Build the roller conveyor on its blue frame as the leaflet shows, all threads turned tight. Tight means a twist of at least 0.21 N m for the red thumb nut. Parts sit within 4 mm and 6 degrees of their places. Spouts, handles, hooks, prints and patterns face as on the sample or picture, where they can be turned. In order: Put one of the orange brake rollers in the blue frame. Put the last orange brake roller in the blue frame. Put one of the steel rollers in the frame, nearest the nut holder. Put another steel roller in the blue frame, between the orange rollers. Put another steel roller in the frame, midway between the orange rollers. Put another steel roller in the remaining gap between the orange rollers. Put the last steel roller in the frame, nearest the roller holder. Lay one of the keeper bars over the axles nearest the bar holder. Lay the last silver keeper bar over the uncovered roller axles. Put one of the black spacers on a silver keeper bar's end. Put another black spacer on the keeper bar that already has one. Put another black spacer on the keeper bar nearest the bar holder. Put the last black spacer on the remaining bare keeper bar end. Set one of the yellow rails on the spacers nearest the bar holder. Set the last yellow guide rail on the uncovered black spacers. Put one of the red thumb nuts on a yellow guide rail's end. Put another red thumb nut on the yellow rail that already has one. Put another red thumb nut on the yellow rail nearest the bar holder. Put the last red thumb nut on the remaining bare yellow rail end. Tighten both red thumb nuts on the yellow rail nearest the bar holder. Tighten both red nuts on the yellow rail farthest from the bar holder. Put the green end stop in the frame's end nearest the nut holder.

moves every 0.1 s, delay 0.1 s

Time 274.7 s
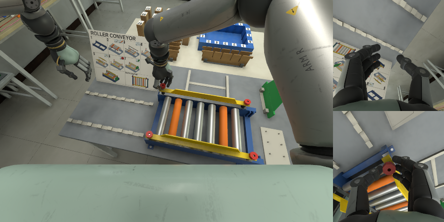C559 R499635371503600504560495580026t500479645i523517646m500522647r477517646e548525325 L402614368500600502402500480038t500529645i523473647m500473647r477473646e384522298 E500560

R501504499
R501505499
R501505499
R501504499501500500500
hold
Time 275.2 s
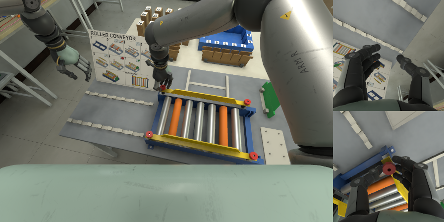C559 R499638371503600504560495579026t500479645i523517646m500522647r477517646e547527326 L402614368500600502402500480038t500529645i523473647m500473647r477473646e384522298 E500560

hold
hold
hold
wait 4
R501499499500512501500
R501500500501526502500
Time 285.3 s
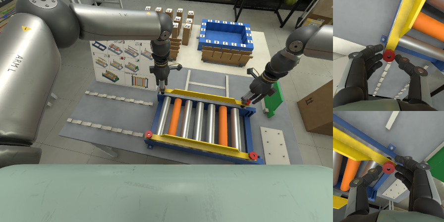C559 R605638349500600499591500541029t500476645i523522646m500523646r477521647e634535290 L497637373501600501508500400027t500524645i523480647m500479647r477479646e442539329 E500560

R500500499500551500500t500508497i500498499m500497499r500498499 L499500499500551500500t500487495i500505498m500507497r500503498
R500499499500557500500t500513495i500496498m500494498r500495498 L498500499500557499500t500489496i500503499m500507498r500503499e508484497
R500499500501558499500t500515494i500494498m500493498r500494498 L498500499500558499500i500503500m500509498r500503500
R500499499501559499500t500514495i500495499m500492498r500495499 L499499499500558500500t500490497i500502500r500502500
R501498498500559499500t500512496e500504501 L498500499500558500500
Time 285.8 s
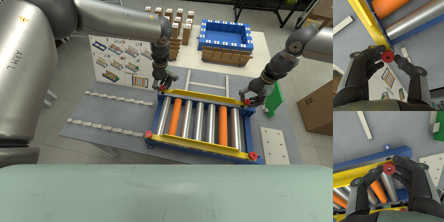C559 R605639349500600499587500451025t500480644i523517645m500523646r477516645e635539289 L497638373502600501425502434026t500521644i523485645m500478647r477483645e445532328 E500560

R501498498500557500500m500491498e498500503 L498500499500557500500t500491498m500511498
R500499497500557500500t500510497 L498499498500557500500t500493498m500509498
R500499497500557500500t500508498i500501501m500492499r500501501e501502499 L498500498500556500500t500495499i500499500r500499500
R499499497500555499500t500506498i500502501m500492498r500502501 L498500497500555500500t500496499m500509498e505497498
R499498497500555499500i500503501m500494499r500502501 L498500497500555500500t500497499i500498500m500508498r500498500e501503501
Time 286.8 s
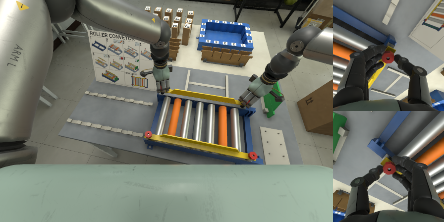C559 R605639349500600499412500453026t500479645i523517646m500523647r477516646e636542288 L497638373502600501485499599026t500522645i523485645m500478647r477482645e450523325 E500560

R497499499501556500500i500501500m500496499 L496500499500555500500e503503501
R497499499500555500500t500505498 L496500499500555501500t500492498e503504501
R497499500500555500500t500506498e498501503 L496500499500555500500e502503501
R497499500500555500500m500495499e497496504 L496500499500555500500e501503501
R497499500501555499500t500507498i500499500r500499500 L496500499500554500500m500506498e502504501
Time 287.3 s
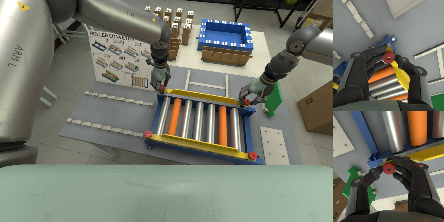C559 R605639349500600499415501553026t500479645i523518646m500523647r477517646e636544288 L497638373502600501579498561025t500523645i523485645m500479647r477483645e450523325 E500560

R497499501501555499500e498500503 L496500499500554500500i500499500e503503501
R498499501501555500500 L496500499500555501500t500492497r500499500e503503501
R498499501500555500500 L496501499500555501500e503503501
R498499501500555500500 L496501499500555500500e502503501
R498499501501551500500t500505499m500497499 L496500499500551500500t500494498m500504499e503501500
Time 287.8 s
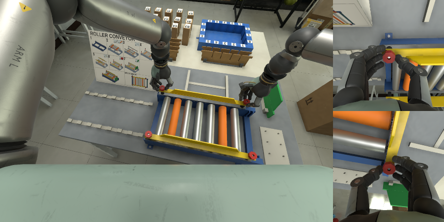C559 R605639349500600499504501600026t500479645i523517646m500522647r477516646e636544289 L497638373501600501593499462026t500523645i523485645m500480647r477483645e450524326 E500560

R499499501501536499500t500501500m500499500 L496500499500535500500t500498500m500501500e503502500
R499499501500521500500t500499500m500501500 L496500500500520500500t500501500m500499500e501504501
R499499501500509500500i500501500r500501500 L496500500500509500500i500499500e500505502
Rt500499500i500502500m500501500r500502500 Lt500501500i500498500m500499500r500499500
Rm500502500 Lm500498500r500498500
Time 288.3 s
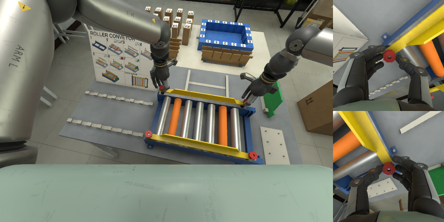C559 R605639349500600499558501581029t500477645i523517646m500523647r477516646e636545289 L497638373502600501556500417028t500526645i523484645m500479647r477482645e450523326 E500560

Rt500497499i500504500m500504500r500504500 Lt500502500i500496500m500496500r500496500
Rt500494499i500508500m500506500r500508500 Lt500505500i500491501m500493500r500493501
Rt500493500i500507501m500504500r500508501 Lt500505499i500491501m500495500r500493501
Rt500496500i500505501m500501500r500506501 Lt500503499
R499499499500498500500t500499500i500503501m500499500 L500499499500497500500t500500499r500497501
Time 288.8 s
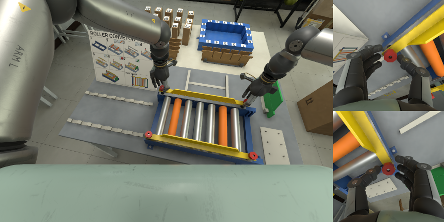C559 R605639349500600499558501581039t500472645i523524646m500528647r477524646e636545288 L497638373501600501557500418039t500530645i523476646m500473647r477476646e450524326 E500560

R499498498500482500500r500502500 L500499498500482500500t500498500i500498500
R499498498500462500500i500501500 L501499498500463500500e491518506
R499499499500450500500 L501499498500451500500r500499500
R499499499500445500500 L500500498500447500500
R500498498500442500500e498494502 L500499498500444500500
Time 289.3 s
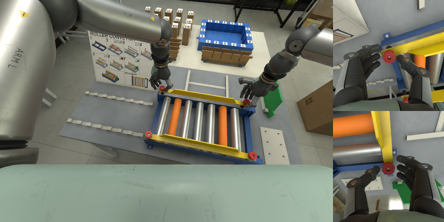C559 R605639349500600499514501599040t500471645i523527647m500528647r477527646e636544288 L497638373501600500588499453039t500529645i523473646m500473647r477473647e446529327 E500560

R500498498500442500500 L501499497500444500500
R499498498500443501500 L500499497500445500500
R499499498500443501500 L499499499500445500500
R500499499500442500500e497494503 L499499499500443501500e499511502
R500499499500441500500 L500500498500443501500
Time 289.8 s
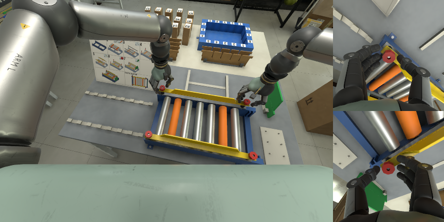C559 R605639349500600499418500558040t500471645i523527647m500528647r477527646e636542288 L497638373502600501584498554039t500529645i523473646m500473647r477472647e442538329 E500560

R500499499500442500500 L500499498500444500500
R500499499500442500500e497494504 L499499498500444500500e501503500
R499498499500443500500 L499499499500444500500e505498500
R500498499500442500500 L500499499500444500500e504500500
R500499499500442500500 L500499498500444500500e502500500
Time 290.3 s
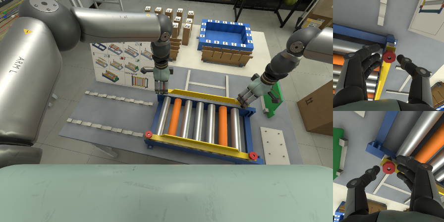C559 R606639349500600499412500453040t500471645i523527647m500528647r477527646e636539288 L497638372501600501492499600039t500529645i523473646m500473647r477472647e441541329 E500560

R500499499500442500500 L500499499500444500500e502500500
R499499499500443500500 L499499499500444500500e503500500
R499499500500442500500 L499500499500443500500e503501500
R499499500500442500500e499502503 L500499499500443500500e504503500
R499498500500442500500 L499499499500444500500e503501500
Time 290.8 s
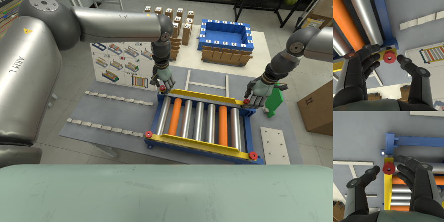C559 R606639349500600499502499400040t500471645i523527647m500528647r477527646e634535289 L498638372502600501409501541039t500529645i523473646m500473647r477472647e441540329 E500560

R499499499500442500500 L499499499500444500500e502501500
R498499499500443500500e499501503 L499499499500444500500e503502500
R498498499500443500500 L499499499500444500500e503500500
R499499499500442500500t500501500i500498500m500498500r500499500 L499499499500444500500t500499500m500503500r500502500e503503501
R499499499500442500500t500505500i500495500m500495500r500496500e497496504 L499499499500444500500t500495500i500504501m500506500r500505500e503502500
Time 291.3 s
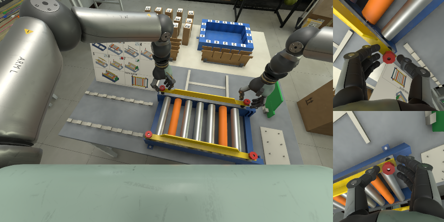C559 R606638349500600499590499456040t500471645i523527647m500528647r477527646e635536289 L498638372501600501420502440039t500529645i523473646m500473647r477472647e442540329 E500560

R499499500500445500500i500495500m500495500r500495500 L499500500500446500500m500506500r500505500
R499499498499458500500t500505500i500495500m500495500 L499500499500459500500t500495500i500505500m500506499r500505500
R498497499500478500500t500505500i500495500m500495500r500495500 L499498499500479499500t500495500i500506500r500505500
R499499499500509500500t500500501m500496500r500496500 L499499498500509500500t500498500i500502500m500501500r500501500
R500499499500536500500t500503499i500499499m500499499r500499500 L499499498500535500500t500495498i500503499m500504499r500503499e505489499
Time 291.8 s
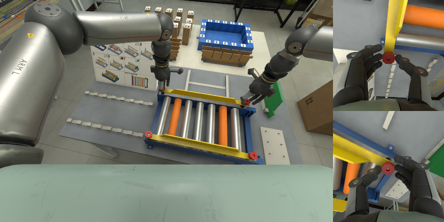C559 R605638349501600499593500537028t500476645i523521647m500521647r477522646e634534290 L498638373501600501488501401027t500524645i523478647m500479647r477479647e441543329 E500560

R500499499501550500500t500510496i500497498m500496498r500497499 L499499499500550500500t500488496i500505498m500509498r500505498
R500499499501556500500t500516494i500494498m500493498r500495498 L498500499500556500500t500486495i500506498m500511497r500507498
R500499499500557500500e500503501 L499499499500557499500m500510497
R500499499500557499500i500495499m500491498r500496499 L499499499500557499500i500503499m500511497
R500499498500556499500t500513496m500490498 L499499499501557500500t500489497
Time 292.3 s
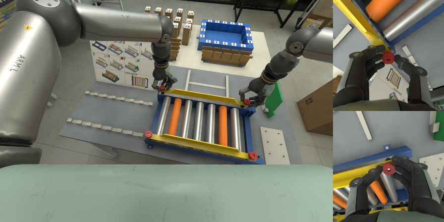C559 R605639349500600499587500451026t500478644i523515645m500522647r477516645e635537289 L498638372501600500416501446025t500521644i523484645m500478647r477485645e443537329 E500560

R501499498500557500500t500511497m500489497 L499499500501557500500t500490497
R500499498500558500500t500510497 L500499500500557500500t500491497i500500501m500510497r500499500
R500499497500559500500t500508498i500501501m500491498r500501501e500503501 L500499499500559500500t500492498i500499501e513484496
R499499497501558500500t500507498i500502501m500492498 L500499499500559499500t500493498
R498499498501558499500t500506498r500502501 L499499499500558499500i500499500m500509498r500499501
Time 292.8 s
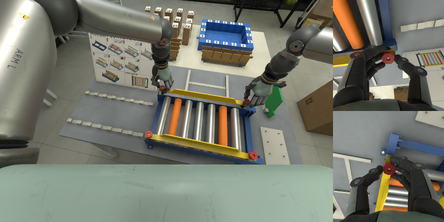C559 R606639349500600499496499400026t500479645i523512644m500522647r477515645e636540289 L497638372501600501413500550025t500522644i523485645m500478647r477486645e447529327 E500560

R498499498500557500500t500505498i500502500m500493498 L499499499500557500500t500493498
R498499498500557500500t500504499i500502501r500502501e499503502 L500500499500557500500t500494498i500499500m500508498r500499500e511493497
R498499499500556500500r500502500 L500500498500556500500i500499500r500499500e506499499
R498499499501556499500m500492498r500501500 L500500498500556499500e503502500
R498499500501555499500m500493498 L500500498500555499500e502501500
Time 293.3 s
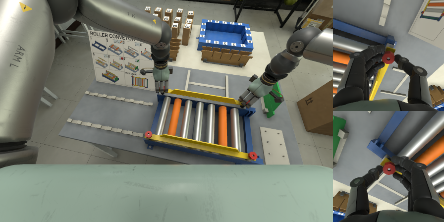C559 R606639349500600499410499456026t500478645i523515646m500522647r477517646e636543288 L497638373501600501504499600026t500522645i523484645m500479647r477484645e451523325 E500560

R498499500500556500500e498498504 L500500498500556500500t500492498e502503501
R499499500500556500500 L500500498500556500500e502503501
R499499501501556499500e498499503 L499500497499556500500m500508498r500501500e502504501
R499499501501555499500 L499500497499555500500e501504501
R499499501501556500500 L499500497500556500500e502503501
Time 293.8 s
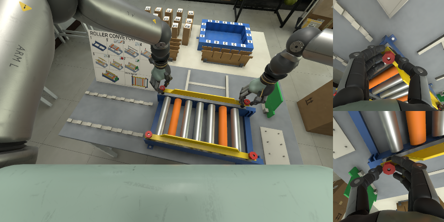C559 R605639348500600499417501556026t500478645i523516646m500522647r477517646e636543288 L497638373501600501589498546026t500523645i523484645m500479647r477484645e451523325 E500560

R499499501501556500500e498499503 L499500497500555500500e502503501
R499499501500555500500 L498500497500555500500t500492498m500507498r500499500e502503501
R499499501500556499500 L498500497499556500500t500493498e502503501
R500499501501556499500 L497500497499556500500
R500499500501552499500t500505499m500496500e499503502 L497500498500551500500t500495498m500505498
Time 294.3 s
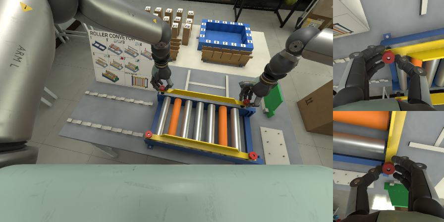C559 R605639349500600499508501600026t500477645i523516646m500521646r477517646e636543288 L498638373502600501584499446026t500522645i523484645m500479647r477484645e451523325 E500560

R500499500500537500500t500502500m500499500 L497500498500536500500t500499500m500502500
R500499500500520500500t500500499m500501500 L497500498500520500500t500501500m500499500
Rt500499500i500501500r500501500 L497500499i500499500
R499499500501502500500i500502500m500501500r500502500 L497500499500502500500t500501500i500498500m500499500r500499500
Rt500499500m500501500 Lt500501500i500498500r500498500
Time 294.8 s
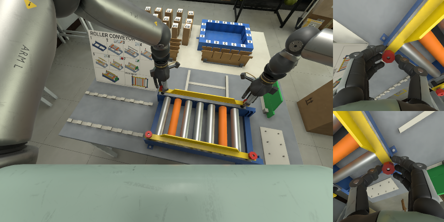C559 R605639349500600499561501579029t500475645i523516646m500522647r477518646e636545289 L498639373502600501540500408029t500524645i523483645m500477648r477484645e454520324 E500560

Rt500497500i500504500m500504500r500504500 Lt500503500i500496500m500497500r500496500
Rt500494499i500509500m500506499r500507500 Lt500507500i500492501m500494500r500491501
Ri500509500r500507500 Li500492501m500495499r500491501
Rt500498500m500502500r500505501 L499499500t500503500
Rr500503501 Lt500500499m500499499
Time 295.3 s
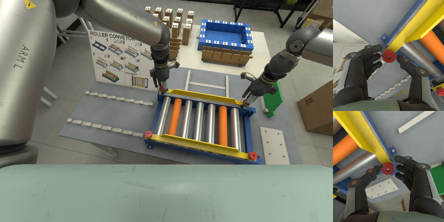C559 R605639349500600499562501579039t500471645i523524646m500527646r477524646e636545288 L497639373502600500540500408039t500529645i523476646m500473647r477476646e454520324 E500560

Rt500501500 Lt500499500
Lt500499500i500499500r500499500
hold
Lm500501500
R499499498500487500500 L499499498500487500500
R499499498500467500500 L500499498500467500500e488517507
R499498498500453500500e497494504 L500499499500453500500e480529511
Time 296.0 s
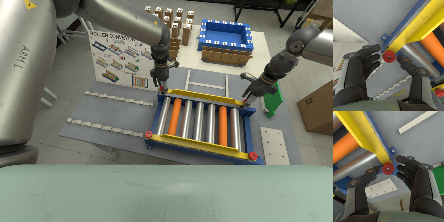C559 R605639349500600499555501583039t500471645i523527646m500527647r477527647e636545288 L498639373502600500547500412039t500529645i523473646m500472646r477473646e454521324 E500560

R499498498500445500500 L499500499500446500500
R499498498500443500500 L498500498500445501500
R499499498500442500500 L499499497500444501500
R500499498500442500500e496494505 L500498498500443500500
R500499498500441500500 L500499499501442500500
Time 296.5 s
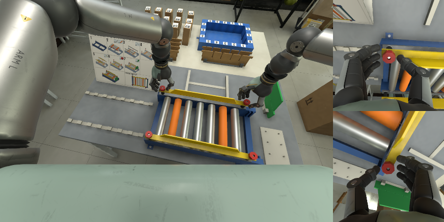C559 R605639349500600499459501591039t500471645i523527646m500527647r477527647e637543288 L497639372501600500600499491039t500529645i523473646m500473646r477473646e445532328 E500560

R499498499500442500500 L499500498500444500500
R499499499500441500500e496495505 L499500498500443500500
R500499499500442500500 L500499499500443500500
R500499499500443500500 L500499498500443500500e499511501
R500499499500442500500e497495504 L499499498500443500500e502505500
